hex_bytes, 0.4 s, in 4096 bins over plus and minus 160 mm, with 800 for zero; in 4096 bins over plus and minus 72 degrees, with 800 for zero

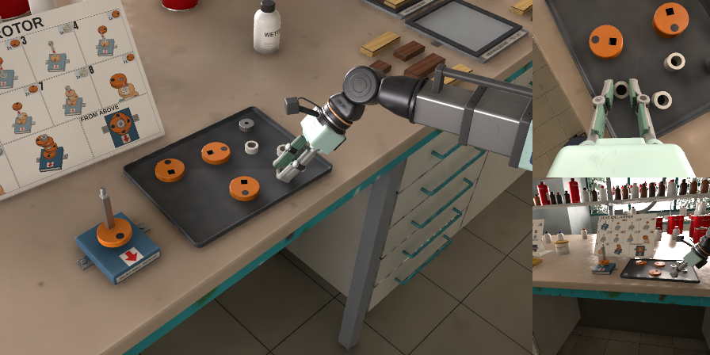R 67 821 899, -61 77 -16, -25 0 97, 25. Base. Camera 1746, 3 69 73, 100 -4 0

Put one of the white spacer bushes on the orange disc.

9D27C46C17ED804803D72800800800
